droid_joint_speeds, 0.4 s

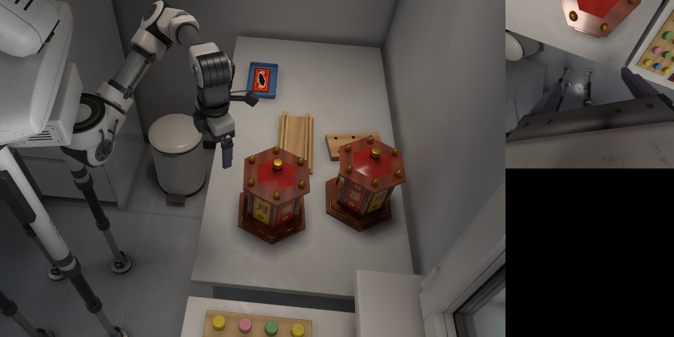R joints -55 118 57 116 50 103 83, 564 -90 315, 0 0 -100, 39 -92 0, 110. Torso joints 529. Base. Camera 564 -792 1102, 8 62 -78, 100 -9 3

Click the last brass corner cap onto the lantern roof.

done
